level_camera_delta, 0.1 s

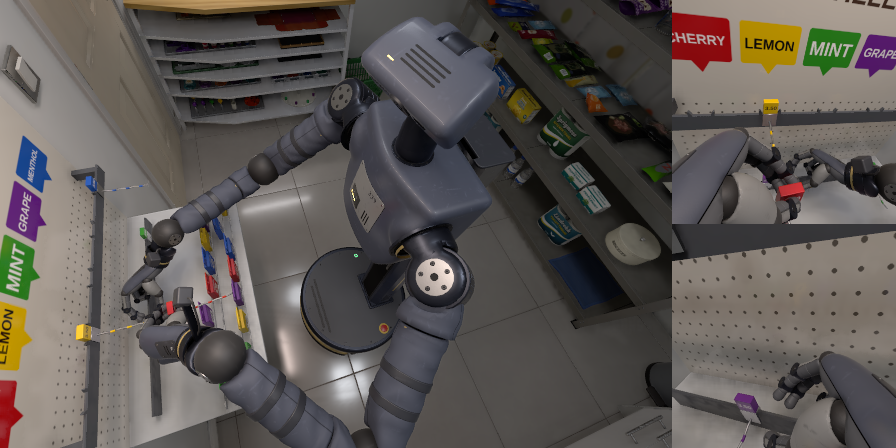R -412 854 170, 22 71 -67, -95 0 -31, 30, tips 15 24 124, 24 69 125, 6 69 125, -10 40 66, -22 39 60. L -271 642 134, -23 73 64, 92 -5 40, 7, tips 15 -34 124, 23 -56 125, 7 -56 125, -10 -43 56, -22 -42 51. Base. Camera 948, 8 88 47, 100 -9 0

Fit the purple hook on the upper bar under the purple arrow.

R496506463500501501501t500500500i500499500m500500500r500500500l501500499 L527496453501502500493t501487495i499507497m499506497r500500500l500500500 B500500500
